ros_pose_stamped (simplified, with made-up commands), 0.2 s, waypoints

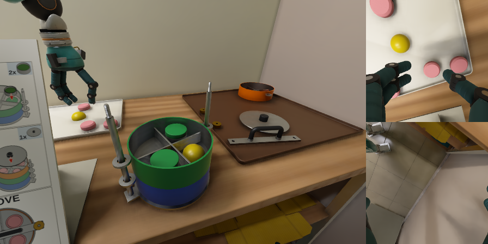R 516 -328 144, -1 -1 -100, 99 -16 -1, 126, tips 0 -93 134, 12 92 135, -12 92 135. L 402 533 93, 3 1 -100, 42 -91 1, 49, tips 0 34 145, 12 -32 147, -12 -33 147. Base. Head 30 30. Camera 186 45 260, 75 43 -50, 50 -87 0
right_pose: {position: {x: 0.5162, y: -0.3277, z: 0.1436}, orientation: {x: -0.763, y: -0.647, z: 0.005, w: 0.001}}
right_gripper: {position: 0.1261}
right_thumb: {thumb_x: 0.0000, thumb_y: -0.0931, thumb_z: 0.1335}
right_index: {index_x: 0.0115, index_y: 0.0918, index_z: 0.1345}
right_middle: {middle_x: -0.0115, middle_y: 0.0923, middle_z: 0.1346}
left_pose: {position: {x: 0.4022, y: 0.5334, z: 0.0931}, orientation: {x: -0.976, y: -0.215, z: -0.016, w: 0.000}}
left_gripper: {position: 0.0490}
left_thumb: {thumb_x: 0.0000, thumb_y: 0.0336, thumb_z: 0.1453}
left_index: {index_x: 0.0115, index_y: -0.0323, index_z: 0.1469}
left_middle: {middle_x: -0.0115, middle_y: -0.0326, middle_z: 0.1467}
base: {forward: 0.0000, left: 0.0000, turn_left: 0.000}
head: {pan: 0.522, tilt: 0.525}

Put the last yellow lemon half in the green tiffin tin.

right_pose: {position: {x: 0.5163, y: -0.3278, z: 0.1432}, orientation: {x: -0.763, y: -0.647, z: 0.005, w: 0.001}}
right_thumb: {thumb_x: 0.0000, thumb_y: -0.0931, thumb_z: 0.1338}
right_index: {index_x: 0.0115, index_y: 0.0920, index_z: 0.1344}
right_middle: {middle_x: -0.0115, middle_y: 0.0919, middle_z: 0.1344}
left_pose: {position: {x: 0.4053, y: 0.5798, z: 0.0812}, orientation: {x: -0.954, y: -0.300, z: -0.008, w: -0.001}}
left_thumb: {thumb_x: 0.0000, thumb_y: 0.0339, thumb_z: 0.1454}
left_index: {index_x: 0.0115, index_y: -0.0325, index_z: 0.1469}
left_middle: {middle_x: -0.0115, middle_y: -0.0328, middle_z: 0.1467}
